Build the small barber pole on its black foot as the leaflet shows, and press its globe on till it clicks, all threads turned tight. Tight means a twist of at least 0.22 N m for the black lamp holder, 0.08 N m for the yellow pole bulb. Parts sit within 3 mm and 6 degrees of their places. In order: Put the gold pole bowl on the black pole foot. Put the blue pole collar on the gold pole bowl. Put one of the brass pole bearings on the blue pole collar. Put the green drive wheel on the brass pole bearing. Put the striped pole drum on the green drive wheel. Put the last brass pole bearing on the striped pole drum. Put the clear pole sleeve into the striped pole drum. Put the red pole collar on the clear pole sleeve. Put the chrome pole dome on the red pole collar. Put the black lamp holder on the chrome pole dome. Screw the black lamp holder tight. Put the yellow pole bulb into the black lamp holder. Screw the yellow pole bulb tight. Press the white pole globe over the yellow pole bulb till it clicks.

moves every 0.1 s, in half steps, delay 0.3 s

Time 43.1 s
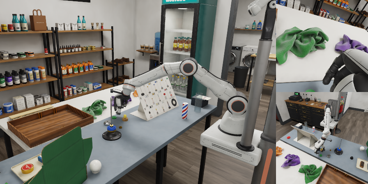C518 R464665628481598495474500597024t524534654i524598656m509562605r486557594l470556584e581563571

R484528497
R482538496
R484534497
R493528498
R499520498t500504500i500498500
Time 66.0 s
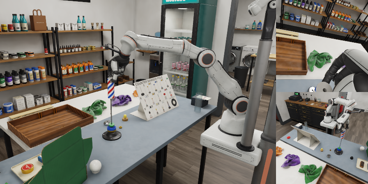C518 R463585560478597491468502595019t524538654i524593657m509564589r486561579l469560572e593545544

R504502501
R504504501
hold
hold
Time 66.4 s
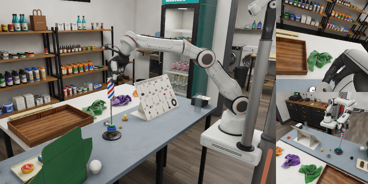C518 R463585560478597491468502595019t524538654i524593657m509564589r486561579l469560572e593545544

R500500500
R497500499
R500500500
R502498499
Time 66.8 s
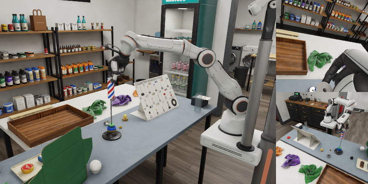C518 R463585560478597491468502595019t524538654i524593657m509564589r486561579l469560572e593545544

R503496501
hold
R502494506
R502496506
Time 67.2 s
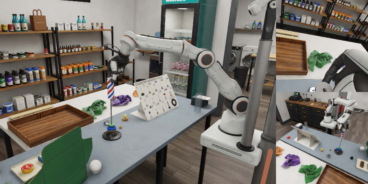C518 R462585560478597491468502595019t524538654i524593657m509564589r486561579l469560572e592546544

R503500503
R504502499
R504502499
R504504499
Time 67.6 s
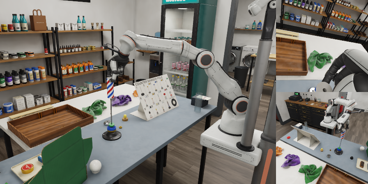C518 R462585561478597491468502595019t524538654i524593657m509564589r486561579l469560572e592546544

hold
R506502498
R502500499
R501500502
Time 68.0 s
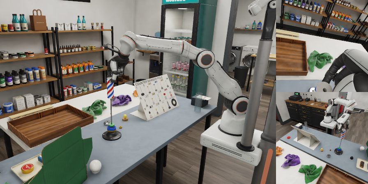C518 R462585560478597491468502595019t524538654i524593657m509564589r486561579l469560572e593546544

R503500503
R506496504i502491496
R508496504
hold
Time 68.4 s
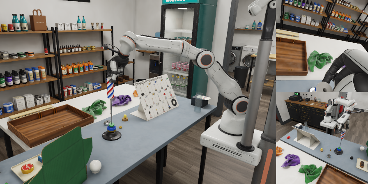C518 R462585561478597491468502595019t524538654i524593657m509564589r486561579l469560572e592546544

R506494500
hold
R504498501
R504502501
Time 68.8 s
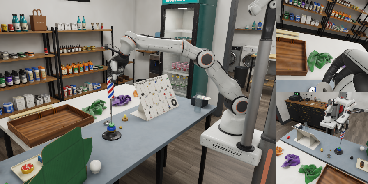C518 R462585561478597491468502595019t524538654i525593656m509564589r486561579l469560572e593545544

R504504501
R504504501
R503502501
R503502501
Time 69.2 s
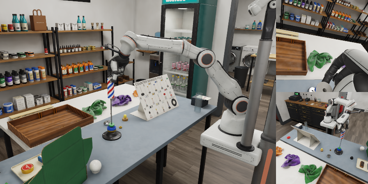C518 R463586561478597491468502595019t524538654i525593656m509564589r486561579l469560572e593545544

R504502501
R504502501
R504502501
R504504501
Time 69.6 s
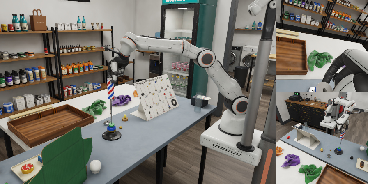C518 R462587561478597491468502595019t524538654i525593656m509564589r486561579l469560572e594545544

R504504501498500501500
R503502501
R503502501
R504504499
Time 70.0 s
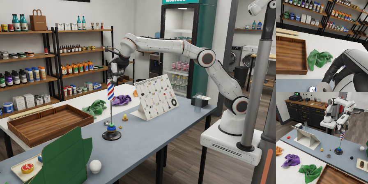C518 R463588561478597490468502595019t524538654i525593656m509564589r486561579l469560572e594544544

R504504499
R504502501498500501500
R504502501
R504502501
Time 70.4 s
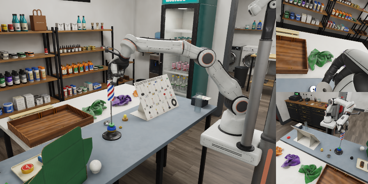C518 R462590561478597490468503595019t524538654i525593656m509564589r486561579l469560572e594544545

R502502499
R502502499
R504504501
R504504501
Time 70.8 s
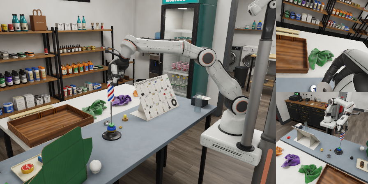C518 R462590561478597489468503595019t524538655i525593656m509564589r486561579l469560572e594544545

R504502501
R504502501
R504504501
hold
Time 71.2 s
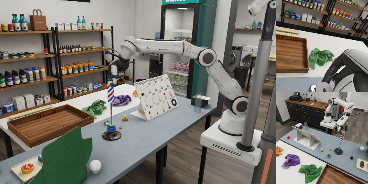C518 R462592561478597489468503595019t524538655i525593656m509564589r486561579l469560572e595544545

R503502501
R503502501
R504504501
R504504499
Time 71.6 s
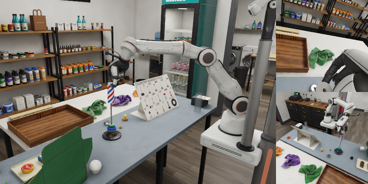C518 R462593561478597489468503595019t524538655i525593656m509564589r486561579l469560572e595544545

R504502499
R504502501498500501500t502509498i501491497
R504502501
R504502501
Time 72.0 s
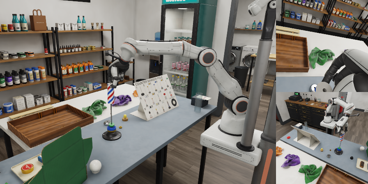C518 R462594561478597489468503595019t524538655i525593656m509564589r486561579l469560572e595544545

R504504499
R502502499
R503502501
R504502501
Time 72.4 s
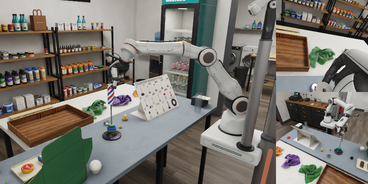C518 R463596561478597488468504595019t525538655i524593656m509564589r486561579l469560572e595543545

R504504501
R504504501
R504504501
R504502501
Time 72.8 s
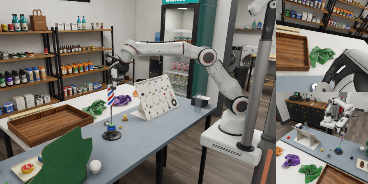C518 R463597561478597488468504595019t525538655i524593656m509564589r486561579l469560572e596543545

R502502499
hold
R504500501
R504500501
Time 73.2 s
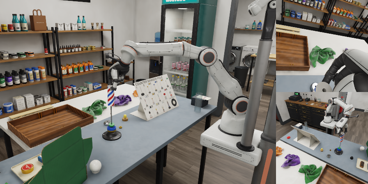C518 R463598561478597488468504595019t525538655i524593656m509564589r486561579l469560572e596543545

R504500501
R503502501
R504504501t500509497
R504504501
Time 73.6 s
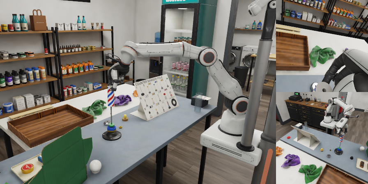C518 R463598561478597489468504595019t525538655i524593656m509564589r486561579l469560572e596543545

hold
R503500501
R503502501
R504502501
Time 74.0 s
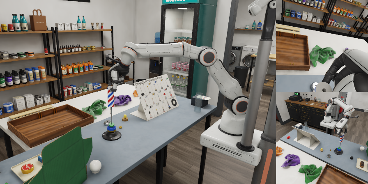C518 R463599561478597489468504595019t525538655i524593656m509564589r486561579l469560572e596543545

R504502501
hold
R502502499501500502500
hold
R504500501
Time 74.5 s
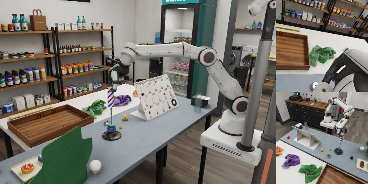C518 R463600561478597489468504595019t525538655i524593656m509564589r486561579l469560572e596543545

R504498501
R504500501
R503502501
R504504501
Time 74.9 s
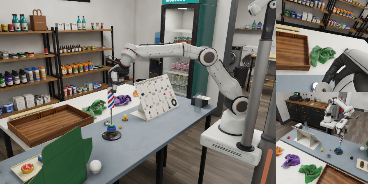C518 R462601561477597489468503595019t525538655i524593656m509564589r486561579l469560572e596543545

hold
R504502501
hold
R502502499
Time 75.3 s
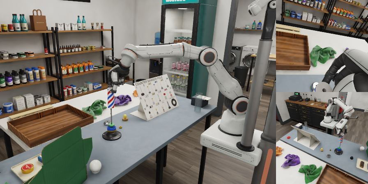C518 R463602561477597489468503595019t525538655i524593656m509564589r486561579l469560572e596542545

hold
R502500499
R504498501
R504500501
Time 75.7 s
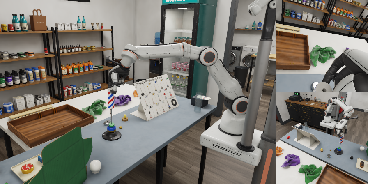C518 R462602561477597489468503595019t525538655i524593656m509564589r486561579l469560572e596543545

R504502501
Rt499509496
R502502499
R502502499502500499500
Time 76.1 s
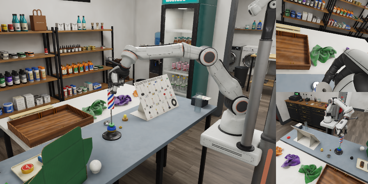C518 R463603561477597489468503595019t525538655i524593656m509564589r486561579l469560572e596543545

hold
R504498501
R504498501
hold
